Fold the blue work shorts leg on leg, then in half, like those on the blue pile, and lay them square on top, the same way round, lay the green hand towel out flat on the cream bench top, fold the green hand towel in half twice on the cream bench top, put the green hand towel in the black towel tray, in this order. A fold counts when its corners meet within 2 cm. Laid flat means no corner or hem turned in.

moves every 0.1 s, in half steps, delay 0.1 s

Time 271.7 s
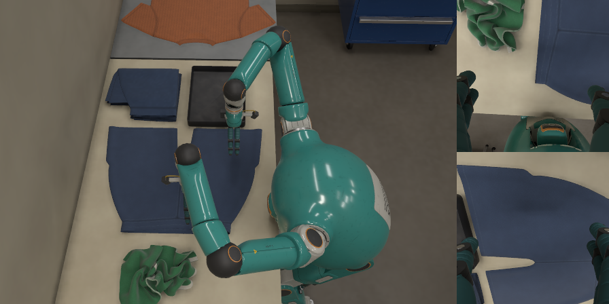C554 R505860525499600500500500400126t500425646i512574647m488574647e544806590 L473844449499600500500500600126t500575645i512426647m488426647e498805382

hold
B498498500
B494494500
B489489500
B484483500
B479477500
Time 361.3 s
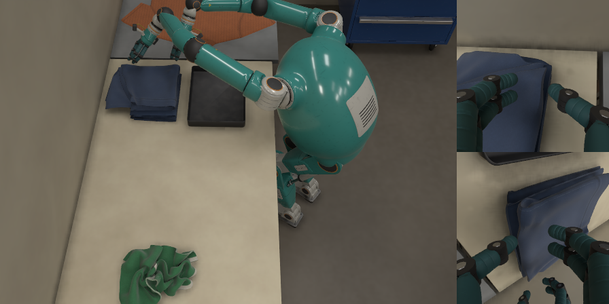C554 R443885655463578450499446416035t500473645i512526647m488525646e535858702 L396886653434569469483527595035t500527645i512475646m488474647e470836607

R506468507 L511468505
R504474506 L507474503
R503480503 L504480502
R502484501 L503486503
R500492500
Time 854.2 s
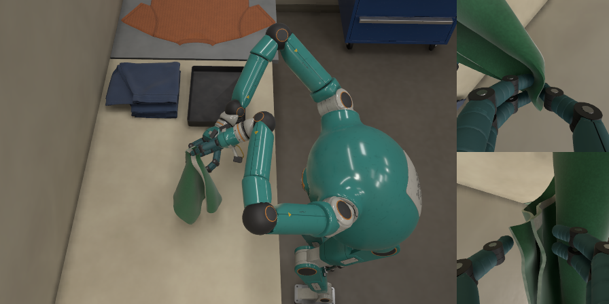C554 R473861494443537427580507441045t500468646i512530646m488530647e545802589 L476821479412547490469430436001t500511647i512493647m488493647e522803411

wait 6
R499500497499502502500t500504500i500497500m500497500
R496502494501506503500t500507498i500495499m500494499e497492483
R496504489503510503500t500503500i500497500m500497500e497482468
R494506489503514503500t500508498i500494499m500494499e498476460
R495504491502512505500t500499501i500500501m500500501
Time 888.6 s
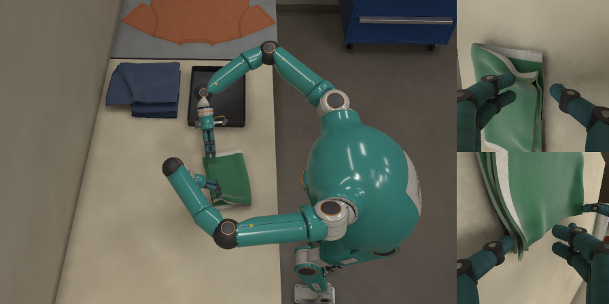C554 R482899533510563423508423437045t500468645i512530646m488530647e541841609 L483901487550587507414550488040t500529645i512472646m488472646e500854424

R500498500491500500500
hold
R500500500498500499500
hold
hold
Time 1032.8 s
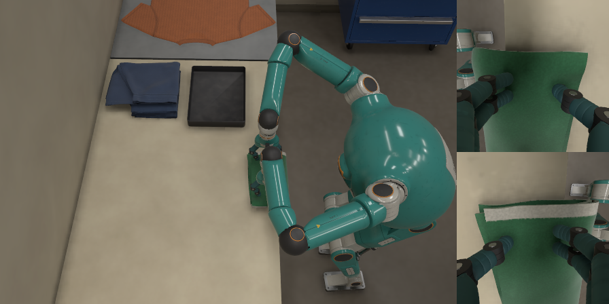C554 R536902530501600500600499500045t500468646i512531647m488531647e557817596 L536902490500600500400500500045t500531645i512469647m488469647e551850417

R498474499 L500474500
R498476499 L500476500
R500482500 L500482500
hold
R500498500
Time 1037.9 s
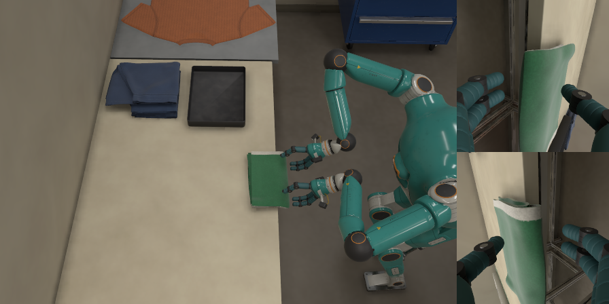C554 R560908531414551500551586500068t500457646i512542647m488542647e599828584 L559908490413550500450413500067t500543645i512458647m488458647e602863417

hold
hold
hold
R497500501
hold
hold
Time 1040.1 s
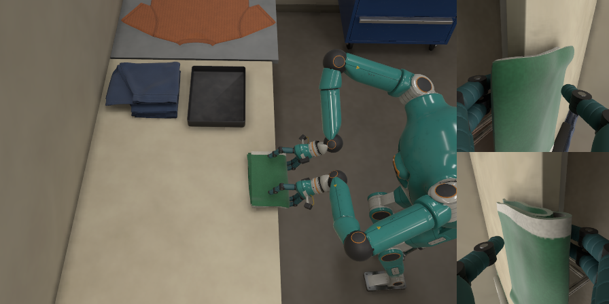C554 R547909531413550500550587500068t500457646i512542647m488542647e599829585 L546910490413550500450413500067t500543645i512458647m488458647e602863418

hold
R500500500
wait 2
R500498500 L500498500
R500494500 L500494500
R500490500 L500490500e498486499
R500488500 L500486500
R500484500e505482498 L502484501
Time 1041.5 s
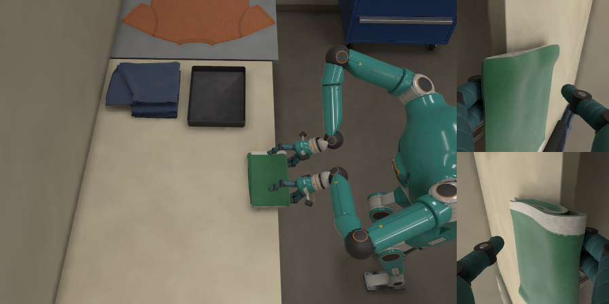C554 R547903531413550500550587500068t500457646i512542647m488542647e601825586 L546904490413550500450413500067t500543645i512458647m488458647e602858417

R496480500500500496500 L498480499500500496500
R496478500500500496500 L496482500500500496500
R493480501501500494500 L493482501501500494500
R493482501501500494500 L494480499501500494500
R493482501501500494500e511478500 L494482499499500493500
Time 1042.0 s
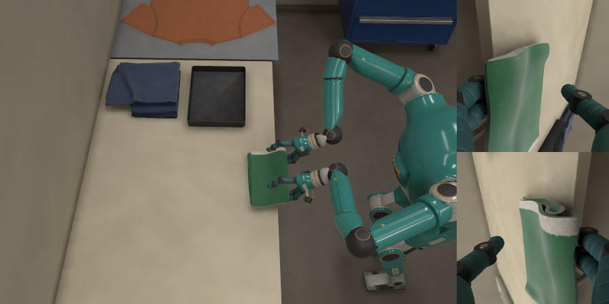C554 R546898531416554500554584500068t500457646i512542647m488542647e603820588 L545898490415553501447415500067t500543645i512458647m488458647e602854417

R491482500500500491500 L491482500499500493500
R492484499499500493500 L489484500501500494500
R492486499500500496500 L491486500501500494500
R494490499502500496500 L494490499500500496500
R496494500500500496500 L496492500499500497500
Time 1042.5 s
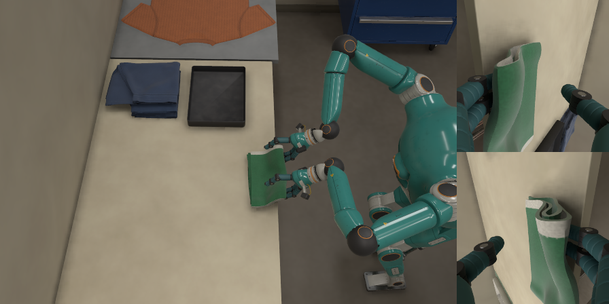C554 R544894531419559500559581499068t500457646i512542647m488542647e605816589 L543894490419558501442419500067t500543645i512458647m488458647e602850417

R497498501
hold
hold
hold
hold
R500502500502500496500t500508500i500492500m500492500 L500504500501500494500t500491500i500508500m500508500
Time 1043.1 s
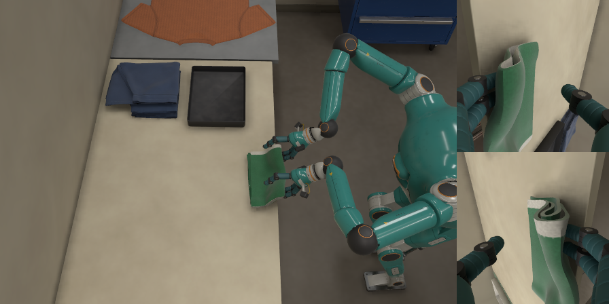C554 R543893531420561500561580499068t500457646i512542647m488542647e606815590 L542893490420560500440420501067t500543645i512458647m488458647e602850417

R500504500501500492500t500512500i500488500m500488500 L501506498501498487500t500488500i500512500m500512500
R498504499500500489500t500512500i500488500m500488500 L499506497501498487500t500488500i500512500m500512500
R498506499501500487500t500511500i500488500m500488500 L500506500501500487500t500490500i500511500m500512500
R500506500501500487500t500507499i500494499m500494499 L502506501499500487500t500493499i500505499m500505499
R501506498499500488500t500503500i500497500m500497500 L500506500499500487500t500498500i500503500m500503500
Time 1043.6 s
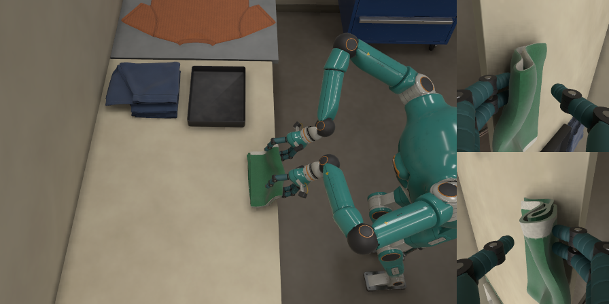C554 R543894531426568501568574500041t500470646i512529647m488529647e606814590 L542895490427568501432427500041t500529645i512471647m488471647e602849417

R502506501499500488500t500507499i500495499m500495499 L500506500499500488500t500494499i500505499m500505499
R502506501499500487500t500515495i500488497m500488497 L502506501500500489500t500485496i500512497m500513497
R500504500501500487500t500504499i500497499m500496499 L502506501501500487500t500497500i500503500m500503500
R502504501500500489500t500496501i500501501m500501501e502492495 L500506500499500487500t500503502i500499501m500499501
R502506501499500488500 L502504501499500488500t500508503i500495502
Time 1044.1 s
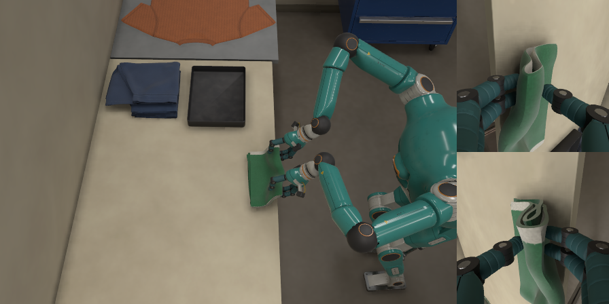C554 R544896531434576501576566500022t500481643i512521645m488521645e606814590 L543897490435576500424435500023t500519643i512479645m488479645e602848418

R502504501499500488500 L502504501500500489500
R500504500501500492500 Lt500502500
hold
R501500498500500500500
hold
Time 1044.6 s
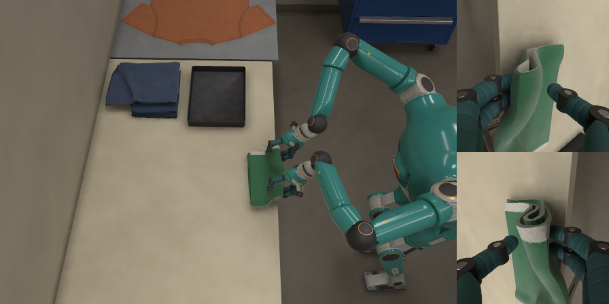C554 R544897531440580501580560500033t500474645i512524647m488525647e606813589 L543897490440580501420440500034t500526646i512475647m488475647e601848419

hold
hold
R502502501t500504500i500496500m500495500 L503500499t500496500i500504500m500505500
R504504502i500495500m500494500 L504502500t500495500i500505500m500506500
R504504500t500505500i500495500 L504504500t500495500i500505500
R504502500t500505500i500495500m500494500 L504504500t500495500i500505500m500506500
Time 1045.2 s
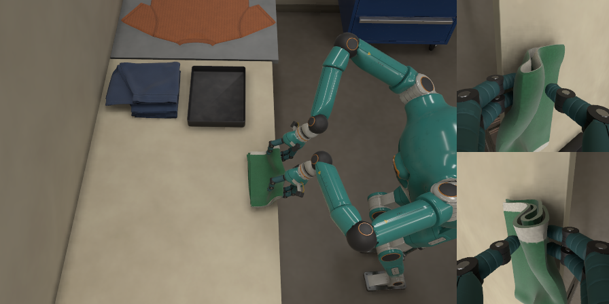C554 R545897531440580501580560500027t500477645i512521647m488521647e606814589 L544898490440580501420440500027t500522645i512479647m488479647e601848419

R504502500t500504500i500495500m500494500 L503504499t500495500i500505500m500506500
R504502500t500505500i500495500m500494500 L504504500t500495500i500505500m500506500
R504504500t500505500i500494500m500494500 Lt500495500i500505500m500506500
Ri500494499m500494499 L504502500t500495500i500505500m500506500
R502502501t500505500i500494499m500493499 L503502499t500495500i500506500m500506500
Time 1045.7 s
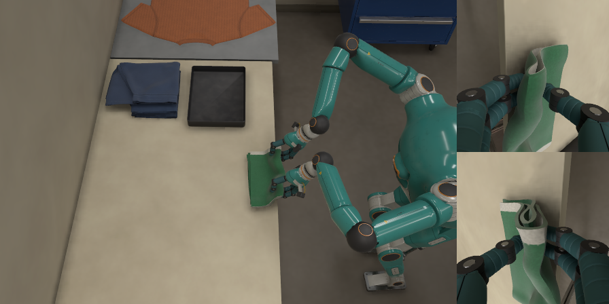C554 R546898531440580501580560500014t500483645i512515647m488514647e606814589 L545899490440580501420440500014t500516646i512485647m488486647e601848419

Rt500505500i500494500m500493499 Lt500494500i500506500m500507499
Rt500505500 Lt500494499i500507499m500508499
Rt500501499i500494499m500493499 Lt500498499i500508499m500508499
Rt500501499i500492499m500492499 Li500508499m500508499
Ri500492499 Li500503499m500509499
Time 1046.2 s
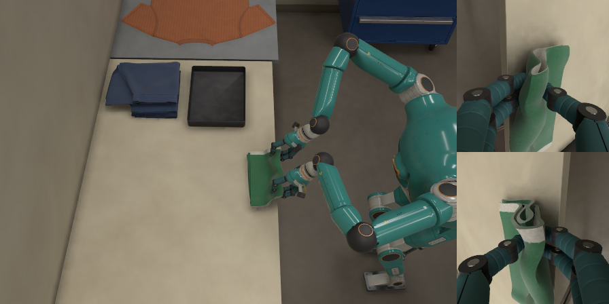C554 R546898531440580501580560500010t500484647i512511648m488510648e606814589 L545899490440580501420440500009t500516647i512489648m488490648e601848418

Ri500492499m500492499 Lt500495498i500504498m500505498
Rt500503499i500492499m500491499 Lt500491497i500506497m500506497
Rt500505498i500495498m500495498 Lt500488495i500509496m500508495
Rt500510497i500493497m500493496 Lt500486495i500510496m500510495
Rt500514495i500491495m500491495
Rt500515495i500490495m500490495
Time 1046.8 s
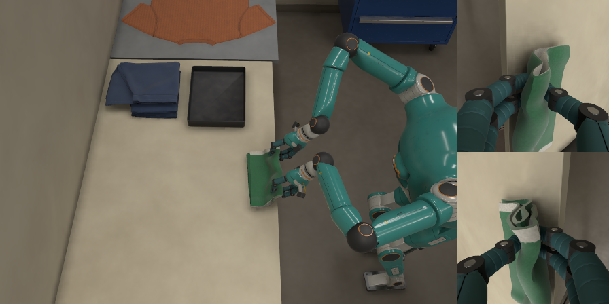C554 R546898531440580501580560500007t500482647i512507648m488507648e606814589 L545899490440580501420440500007t500515646i512490647m488492648e601848418

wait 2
R498496499 L497496501
R496490500 L496492500
R494484499 L494486499
R491482500 L491480500
R487478501 L488476501
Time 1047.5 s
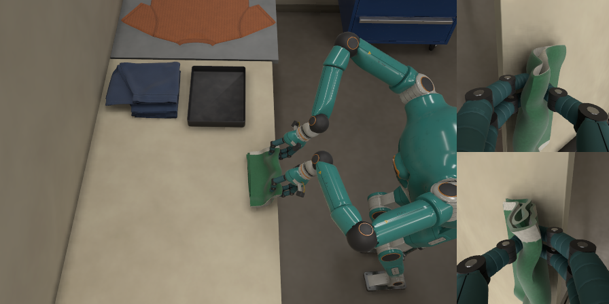C554 R545896531440580501580560500007t500483646i512507648m488507648e607813590 L544897490440580501420440500007t500515646i512490647m488492648e601848419

R487474501 L487474501
R485472500 L485474500
R485472500e506488496 L485474500
R485474500e506488496 L485474500e499480506
R483476499e503492497 L485474500
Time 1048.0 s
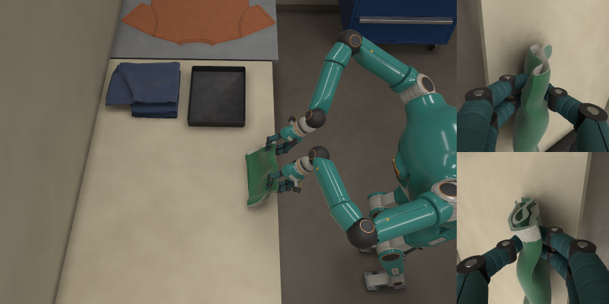C554 R541888531440580501580560500007t500483646i512507648m488507648e608811590 L540889490440580501420440500007t500515646i512490647m488492648e601845420

R483474499 L482474501
R485474500 L484474502
R486474502 L485472500
R487472501 L487470499
R487470501 L487472499
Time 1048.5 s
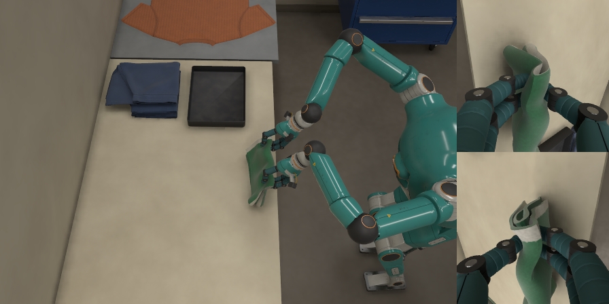C554 R537881531440580500580560500007t500483646i512507648m488507648e609809590 L535882490440580501420440500007t500515646i512490647m488492648e601840422

R489472500 L488472501
R489472500 L490472502
R491470500 L493470501
R496470500 L494470499
R497470501 L496470498
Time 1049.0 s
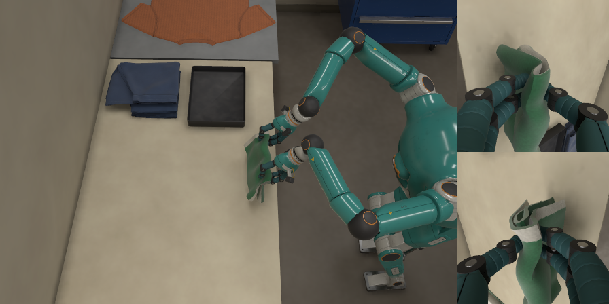C554 R534873531440580500580560500007t500483646i512507648m488507648e610807589 L533874490440580501420440500007t500515646i512490647m488492648e601837423

R498470499 L498468499
R498470499e500502504 L497470501
R498472499e498506505 L499474502498500499500
R497478501 L500478500
R497482501 L500482500
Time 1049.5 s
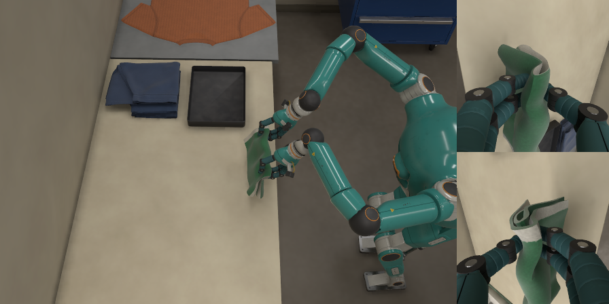C554 R534866531440580500580560500007t500483646i512507648m488507648e611807591 L532867490440580500420440500007t500515646i512490647m488492648e601833425

R500488500 L500488500
L500492500
R500498500
hold
hold
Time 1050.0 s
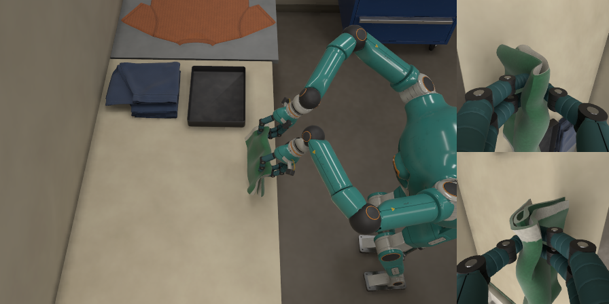C554 R533863531440580500580560500007t500483646i512507648m488507648e611806591 L532864490440580500420440500007t500515646i512490647m488492648e601832425

hold
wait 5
B501499500
B503496500
B504493500
B506490500
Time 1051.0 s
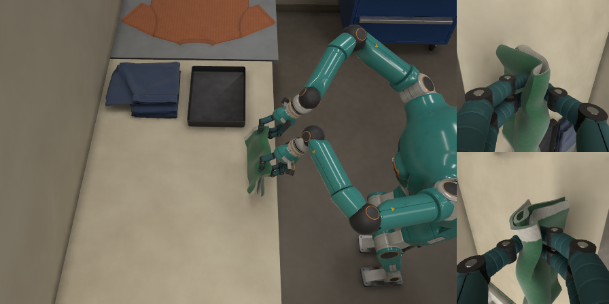C554 R533863531440580500580560500007t500483646i512507648m488507648e611806591 L532864490440580500420440500007t500515646i512490647m488492648e601832426

B508487500
B510483499
B512480499
B514478500
B515476500
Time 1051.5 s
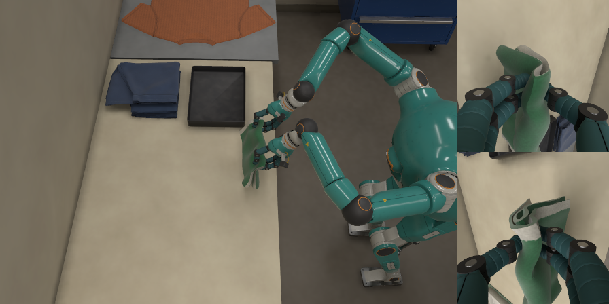C554 R528863540440580501580560500007t500483646i512507648m488507648e606806599 L527864499440580500420440500007t500515646i512490647m488492648e596832434

B516473499
B517470499
B519468499
B520467499
B521466500
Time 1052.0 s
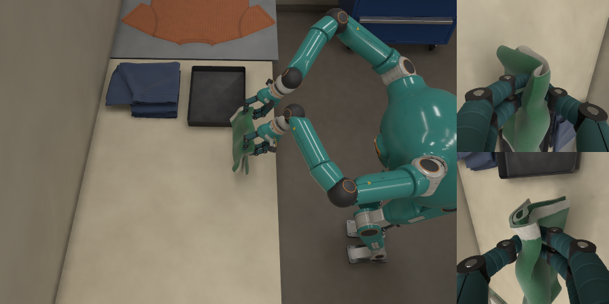C554 R519863556440580501580560500007t500483646i512507648m488507648e597806615 L518864515440580500420440500007t500515646i512490647m488492648e586832450

B522464500
B523463499
B523462499
B523462499
B523462499
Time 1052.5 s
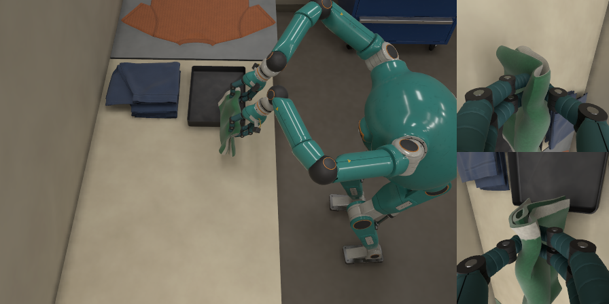C554 R507863576440580501580560500007t500483646i512507648m488507648e585806636 L505864536440580501420440501007t500515646i512490647m488492648e574832470

L500500500 B523462499
B523462499
B522462499
B522463499
B521465500
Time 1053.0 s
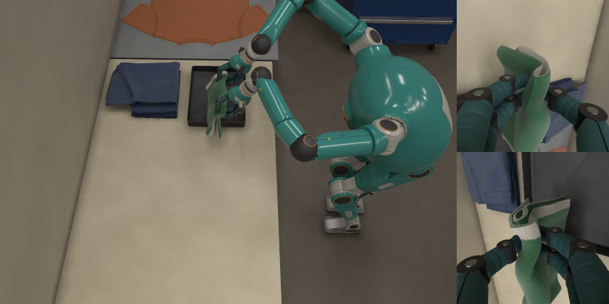C554 R494863598440580501580560499007t500483646i512507648m488507648e573806657 L493864557440580501420440501007t500515646i512490647m488492648e561832492

B520467500
B519468499
B519470499
B517472499
B515474500
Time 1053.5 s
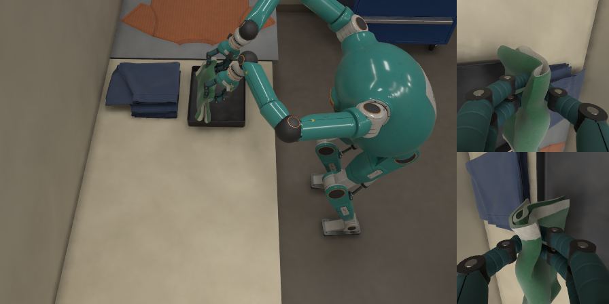C554 R484863617440580501580560499007t500483646i512507648m488507648e562806676 L482864576440580501420440501007t500515646i512490647m488492648e550832511

B514477500
B513480499
B511483499
B508486500
B506489500
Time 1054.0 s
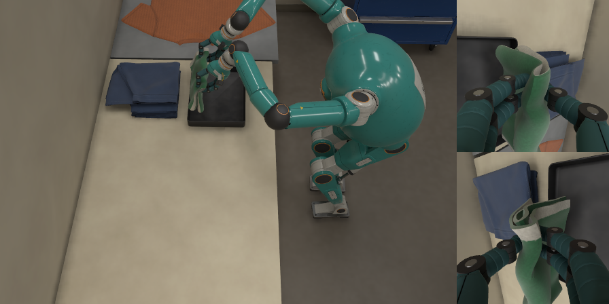C554 R477863629440580501580560499007t500483646i512507648m488507648e555806689 L475864588440580501420440501007t500515646i512490647m488492648e542832523

B505492500
B503495500
hold
hold
hold
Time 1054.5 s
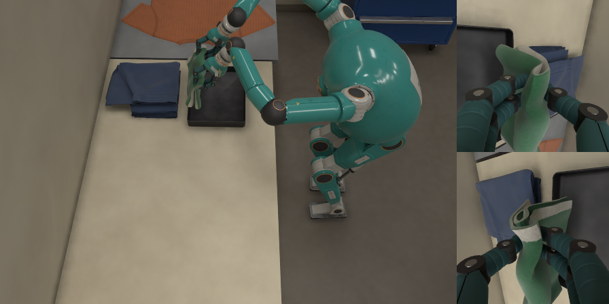C554 R474863634440580501580560499007t500483646i512507648m488507648e553806692 L472864593440580501420440501007t500515646i512490647m488492648e540832527

hold
hold
hold
hold
hold
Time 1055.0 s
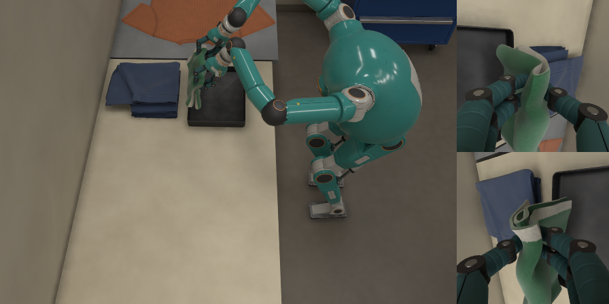C554 R474863634440580501580560499007t500483646i512507648m488507648e553806692 L472864593440580501420440501007t500515646i512490647m488492648e540832527

Li500510496
hold
hold
hold
hold
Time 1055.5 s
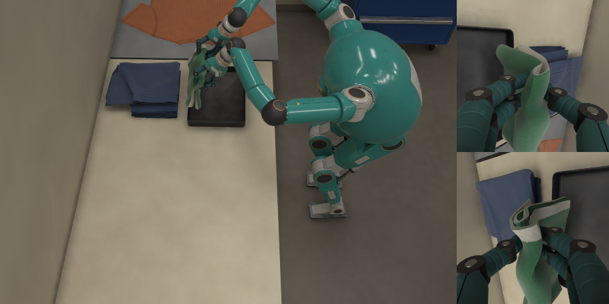C554 R474863634440580501580560499007t500483646i512507648m488507648e553806692 L472864593440580501420440501007t500515646i512490647m488492648e540832527

hold
hold
hold
hold
hold
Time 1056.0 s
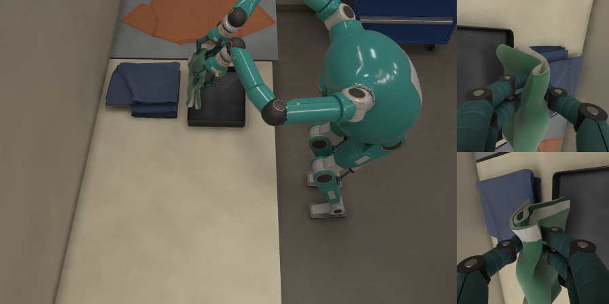C554 R474863634440580501580560499007t500483646i512507648m488507648e553806692 L472864593440580501420440501007t500515646i512490647m488492648e540832527

hold
hold
hold
hold
hold
